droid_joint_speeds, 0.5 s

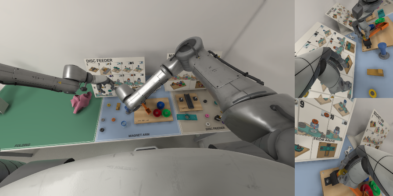R joints 83 16 -108 110 57 -95 165, 519 23 80, 1 1 -100, 71 -70 0, 18, tips 16 33 134, 27 63 135, 7 71 135, -11 46 60. L joints 88 69 -128 114 37 -3 45, 576 239 132, 0 -1 -100, -51 86 -1, 41, tips 14 -22 134, 25 -79 136, 7 -80 135, -11 -43 71. Torso joints 807. Base. Head -5 57. Camera 128 -1 692, 54 -5 -84, -9 -100 0

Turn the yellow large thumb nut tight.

[0.00, 0.00, 0.00, -0.01, 0.00, 0.00, -0.01, 0.78, -0.003, -0.038, 0.011, 0.004, 0.015, 0.003, 0.000, 0.026, 0.006, 0.000, 0.000, 0.000, 0.00, 0.00, -0.01, -0.01, 0.00, 0.01, 0.00, 0.60, 0.000, 0.000, 0.000, 0.000, 0.000, 0.000, 0.000, 0.000, 0.000, 0.000, 0.000, 0.000, 0.000, 0.000, 0.000, -0.002, 0.00, 0.00]
